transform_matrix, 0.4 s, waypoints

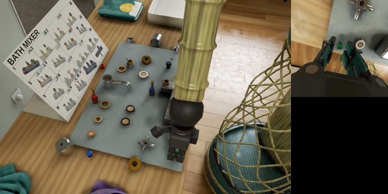R 637 128 52, 0 0 -100, -51 -86 0, 31. Camera 845 462 797, -18 -60 -78, -96 29 0
matrix: 0.858 -0.513 0.000 0.637 -0.513 -0.858 -0.002 0.128 0.001 0.002 -1.000 0.052; gripper: 0.031

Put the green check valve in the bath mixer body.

matrix: 0.856 -0.518 0.001 0.637 -0.518 -0.856 -0.002 0.127 0.002 0.001 -1.000 0.047
